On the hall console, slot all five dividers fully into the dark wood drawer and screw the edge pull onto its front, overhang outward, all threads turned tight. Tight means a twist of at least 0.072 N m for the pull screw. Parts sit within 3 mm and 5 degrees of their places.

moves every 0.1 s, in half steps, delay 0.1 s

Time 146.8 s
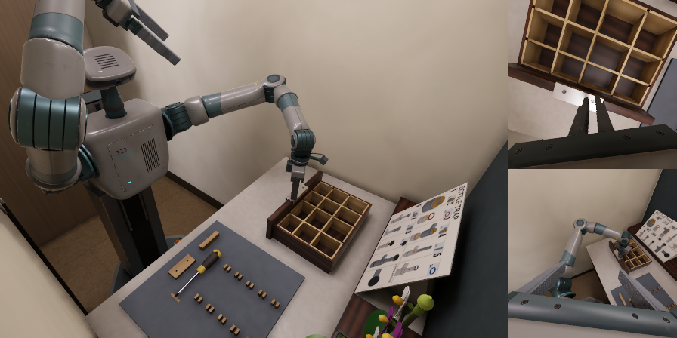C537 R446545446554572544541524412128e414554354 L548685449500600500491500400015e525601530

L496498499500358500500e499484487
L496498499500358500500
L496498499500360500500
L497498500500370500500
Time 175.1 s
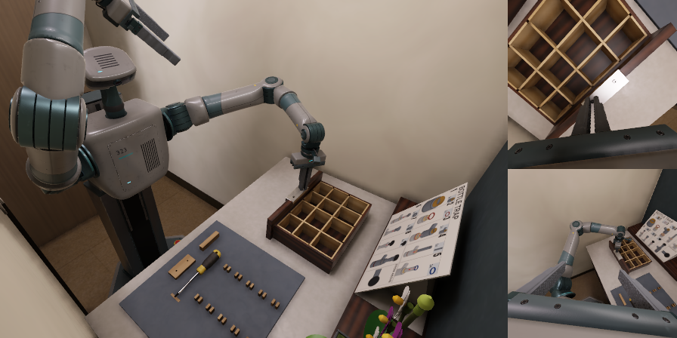C537 R446545446554572544541524412128e414554354 L559685462500600500401500484008e524606539

L497500500500644500500e503510497
L497500500500644500500
L497500500500644500500
L497500500500644500500e501506499
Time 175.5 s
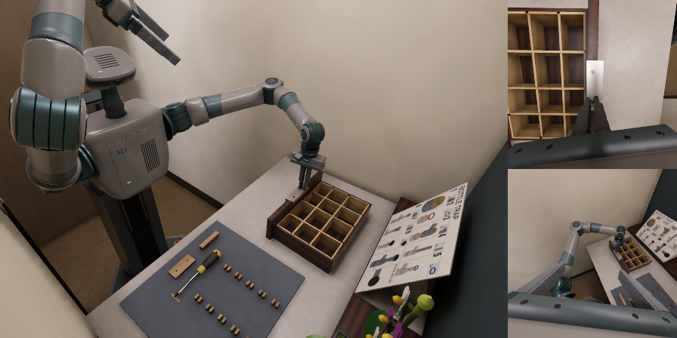C537 R446545446554572544541524412128e414554354 L559685462500600500419500559008e524607540

L497500500500644500500
L497500500500642500500
L497500500500644500500
L497500500500644500500e501506499
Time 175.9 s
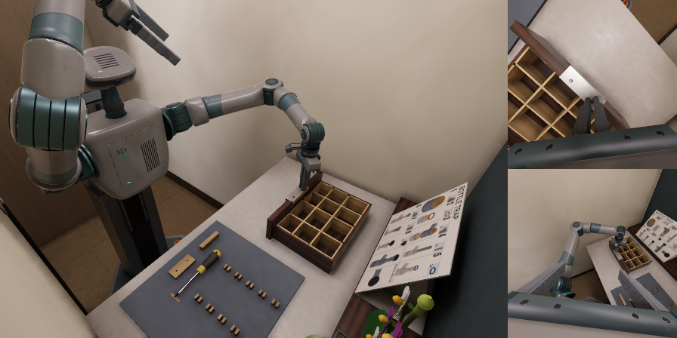C537 R446545446554572544541524412128e415554354 L559685462500600500485500599008e524609540

L497500500500642500500
L497500500500632500500
L497500500500618500500
L497500500500582500500
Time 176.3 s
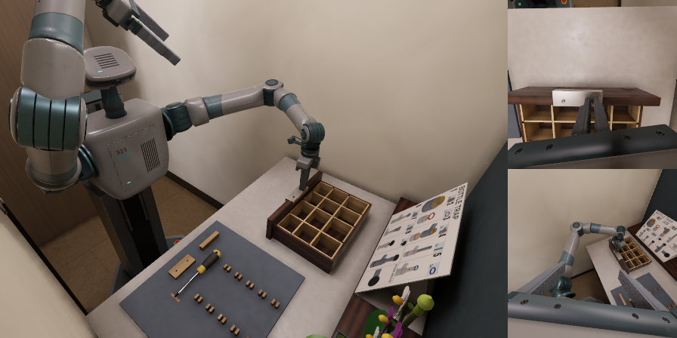C537 R446545446554572544541524412128e415554354 L559685462500600500558500581008e524610540

L497500500500546500500
hold
L497500500500508500500
hold
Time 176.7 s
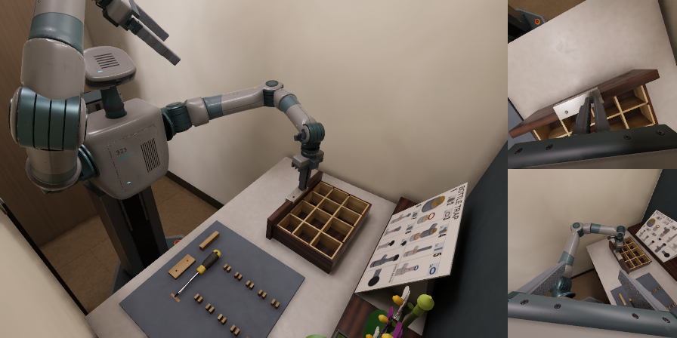C537 R446545446554572544541524412128e415554354 L559685462500600500582500557008e524611540

hold
L497498500500500500500
hold
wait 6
L497498500500468500510
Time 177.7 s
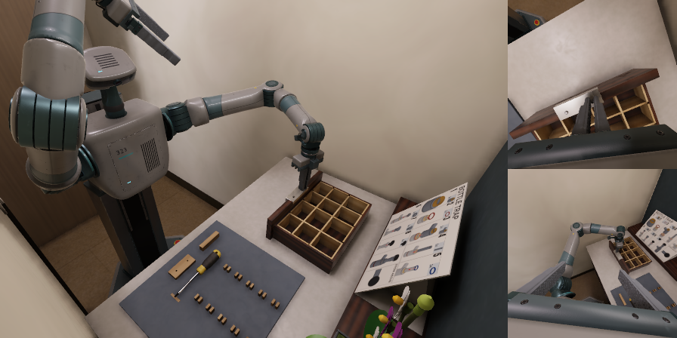C537 R446545446554572544541524412128e415554354 L559685462500600500583500556008e524611540

L497500500500434500507
L497500500500398500500
L496500499500378500500e502494493
L496500499500366500500
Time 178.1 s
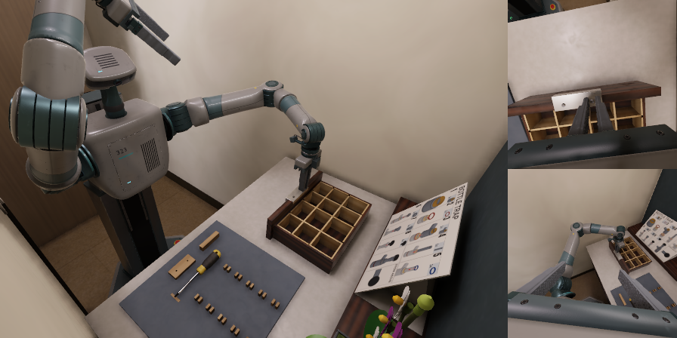C537 R446545446554572544541524412128e414554354 L559685462500600500557500582015e524611540

L496500499500360500500
L497500500500358500500e502494493
L499498499500358500500
L500498500500358500500
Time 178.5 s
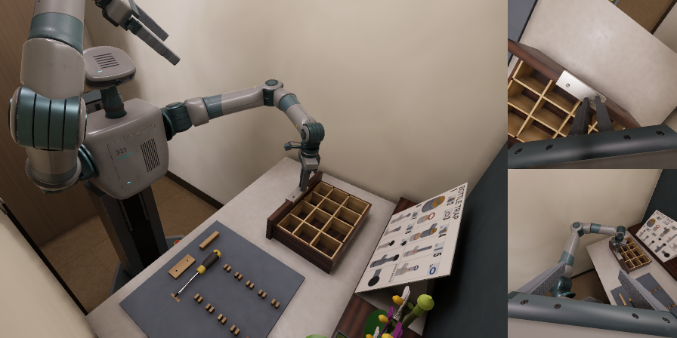C537 R446545446554572544541524412128e414554354 L558685462500600500483500599015e524610540

L500498500500360500500e502494493
L499498501500360500500
L497498500500358500500e500488494
L497498500500358500500
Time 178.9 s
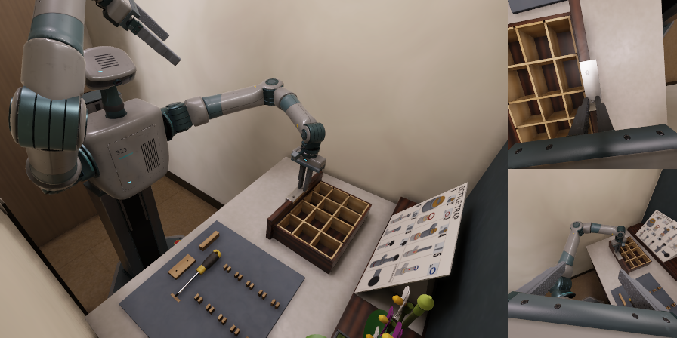C537 R446546446554572544541524412128e415554354 L559685462500600500419500558015e524608539

L497498500500358500500
L496498501500358500500
L496498501501358499500e500492494
L496498501501360499500
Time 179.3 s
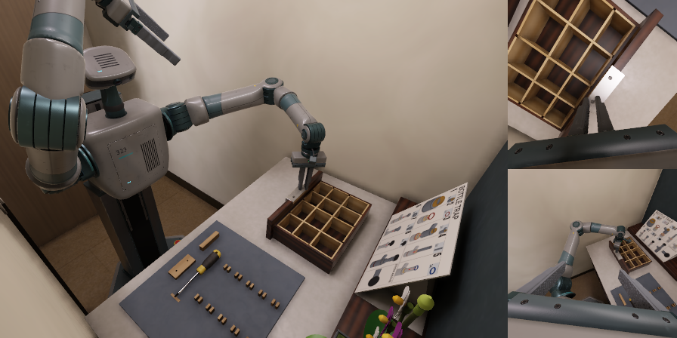C537 R446545446554572544541524412128e415554354 L559685462500600500402500482015e524607539

L497498500500360500500
L497498500500360500500e500490494
L499498499500358500500
L497498500500358500500
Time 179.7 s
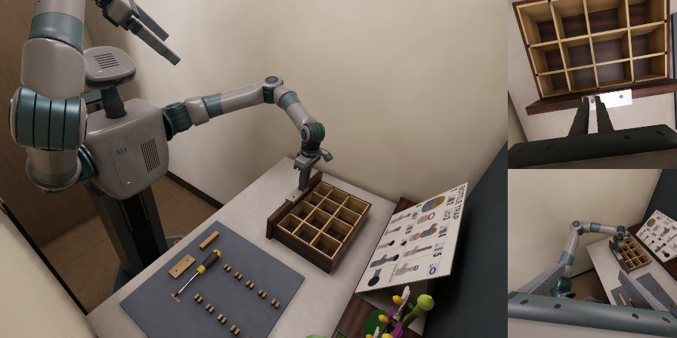C537 R446545446554572544541524412128e415554354 L559685462500600500443500418015e524606539

L497498500500358500500e500488492
L497498500500358500500
L497498500500360500500
L496498499500360500500
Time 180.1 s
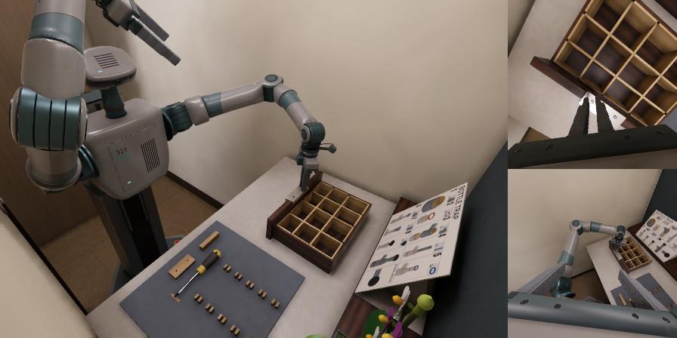C537 R446546446554572544541524412128e415554354 L559685462500600500518500402015e523604539

L496498499500360500500e500488492
L497498500500358500500
L497498500500360500500
L496498499500368500500
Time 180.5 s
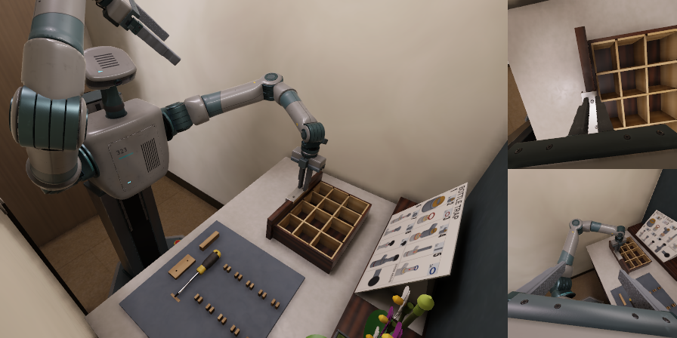C537 R446545446554572544541524412128e414554354 L559685463500600500582500443014e523602539

L496498499500390500485
L496498499500454500500e502494490
L497498500500524500500
L497498500500584500500
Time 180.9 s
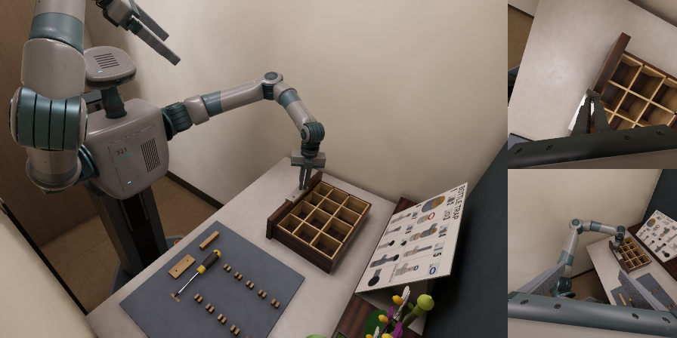C537 R446546446554572544541524412128e415554354 L559685462500600500600500490008e523601538

L497498500500618500500
L497498500500634500500e504510496
L497498500500640500500
L497498500500640500500
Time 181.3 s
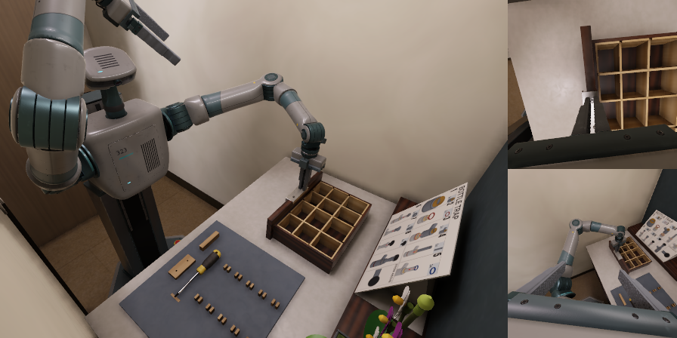C537 R446545446554572544541524412128e414554354 L559685462500600500575500433008e523602539

L497498500500640500500
L497498500500642500500e503510497
L497498500500642500500
L497498500500642500500
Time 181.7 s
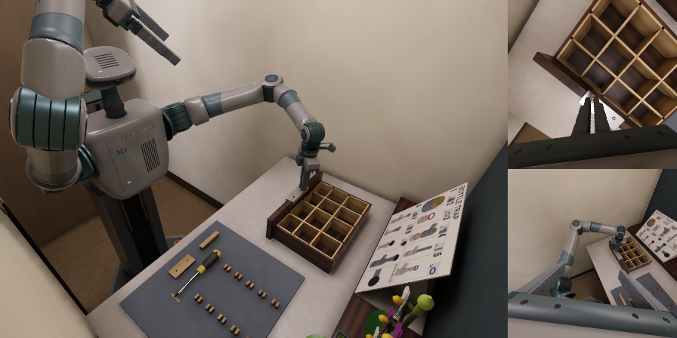C537 R446546446554572544541524412128e414554354 L559685462500600500506500400008e523604539

L497498500500642500500
L497498500500642500500e503510497
L497498500500642500500
L497498500500642500500
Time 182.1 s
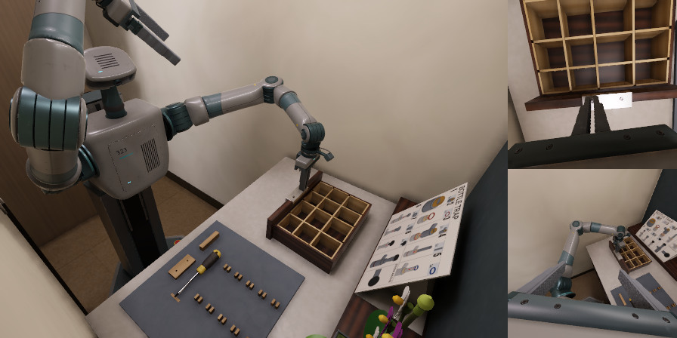C537 R446545446554572544541524412128e414554354 L559685462500600500433500426008e524606539

L497498500500642500500e503508497
L497498500500642500500
L497498500500642500500
L497498500500642500500
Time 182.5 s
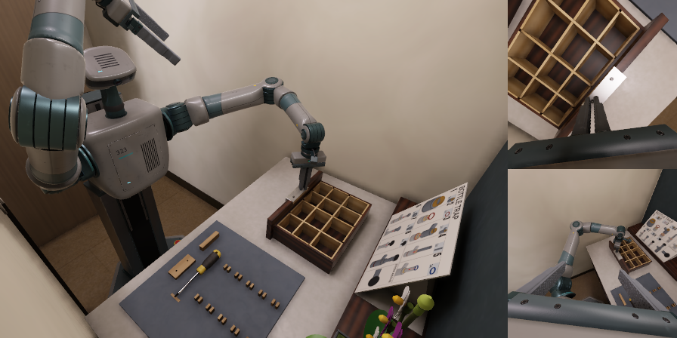C537 R446545446554572544541524412128e415554354 L559685462500600500400500496008e524607539

L497498500500640500500e503506494
L497500500500642500500
L497500500500642500500
L496500499500642500500
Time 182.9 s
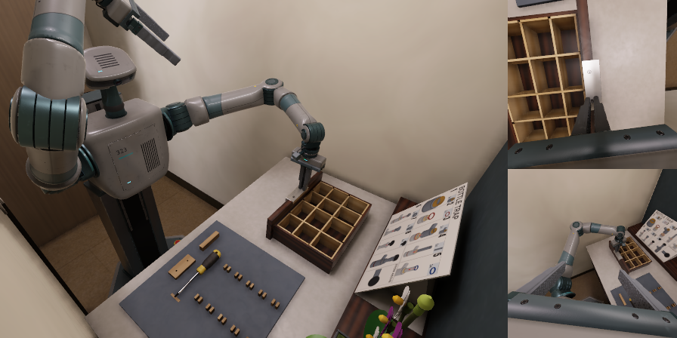C537 R446546446554572544541524412128e415554354 L559685462500600500426500568008e524608540

L497500500500642500500e503506494
L497500500500642500500
L497500500500642500500
L497500500500642500500
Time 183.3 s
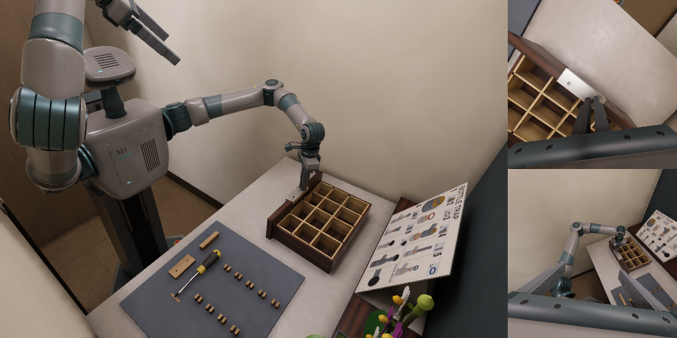C537 R446545446554572544541524412128e415554354 L559685462500600500496500600008e524609540

L497500500500640500500e503506494
L497500500500632500500
L497500500500616500500
L497500500500580500500
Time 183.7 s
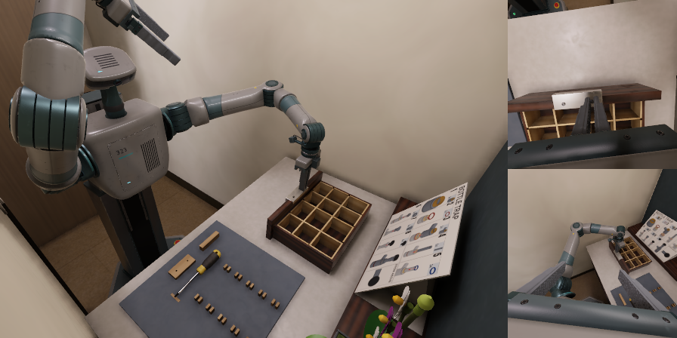C537 R446545446554572544541524412128e415554354 L559685463500600500566500575008e524610540

L499500499500544500500
hold
hold
hold
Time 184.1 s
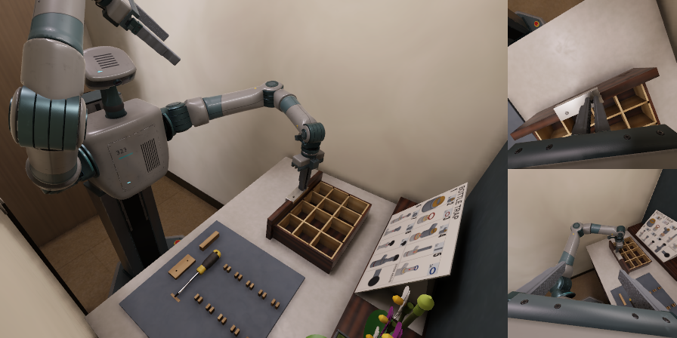C537 R446545446554572544541524412128e415554354 L559685463500600500584500555008e524611540

hold
L499500499499500499510
L499500499499500499508
hold
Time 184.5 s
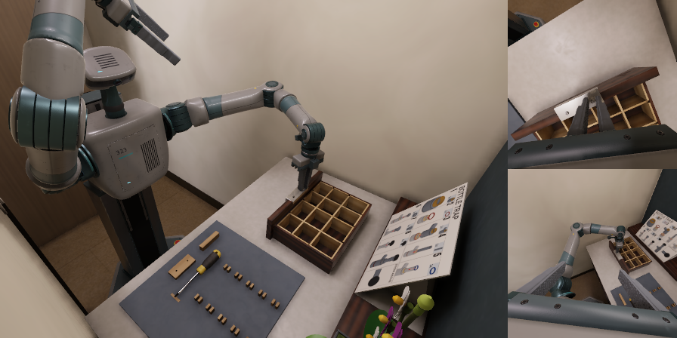C537 R446545446554572544541524412128e415554354 L559685462500600500584500554017e524611540

hold
L496494499
L496482499
L492460497
L486434494
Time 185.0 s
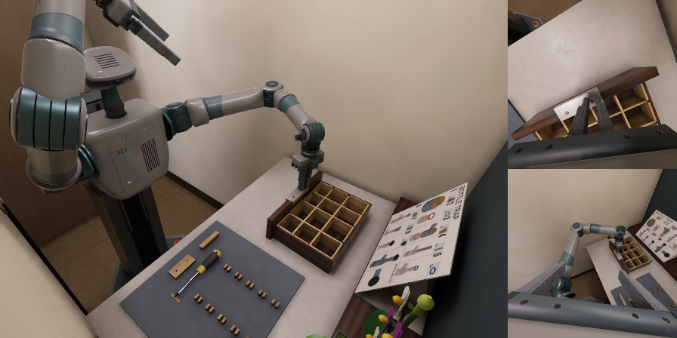C537 R446546446554572544541524412128e415554354 L559685462500600500584500554016e524611540

L469416488500500494526e493462501
L447408477496500484500
L421408465493500476534
L402414456491500470500
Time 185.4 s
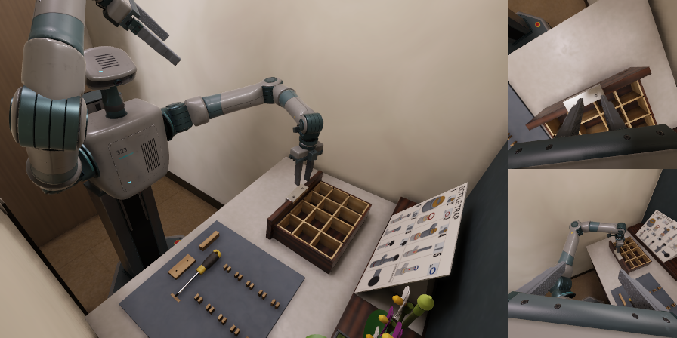C537 R446545446554572544541524412128e414554354 L555673461503600499584498554042e523606541

L395422455491500467500
L397432457491500470500
L414444463492500477500e495458483
L435460474495500483500
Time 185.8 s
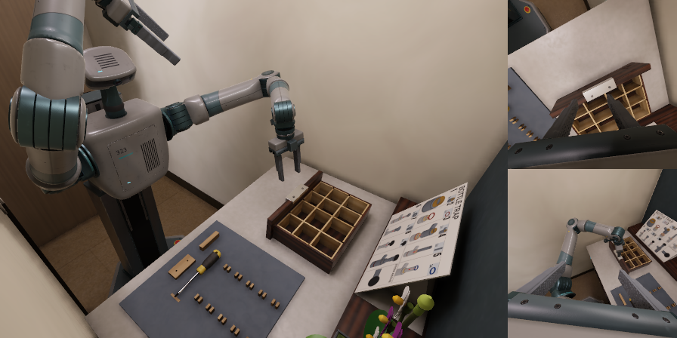C537 R446545446554572544541524412128e414554354 L540660454521598494583486555069e521600542

L458474482496500490500
hold
hold
hold
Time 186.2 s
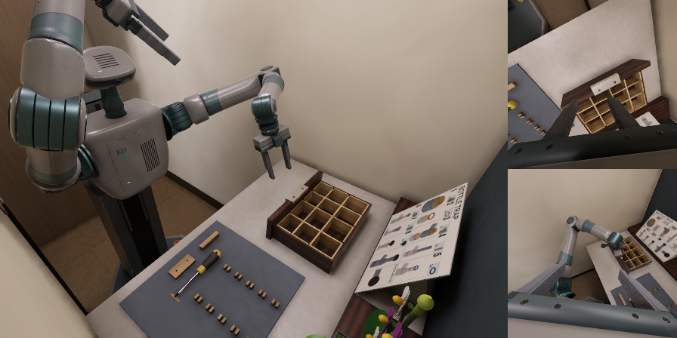C537 R446545446554572544541524412128e415554354 L532655450528595491581481555069e520595540

hold
hold
hold
hold
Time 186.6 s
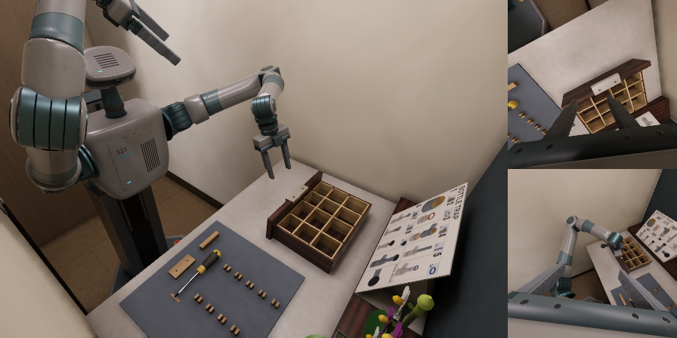C537 R446546446554572544541524412128e415554354 L531655450528596491581481555069e520595540

hold
hold
hold
hold
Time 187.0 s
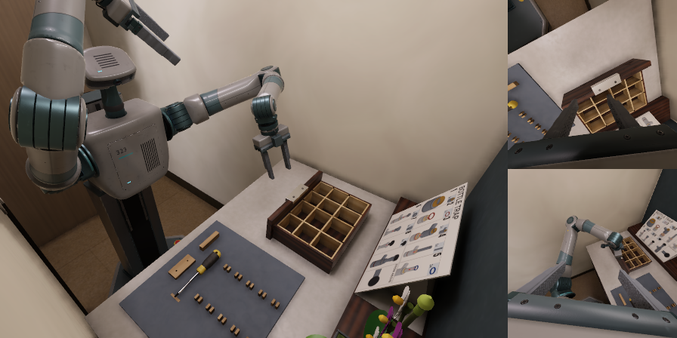C537 R446545446554572544541524412128e415554354 L531655450528596491581481555069e520595540

done
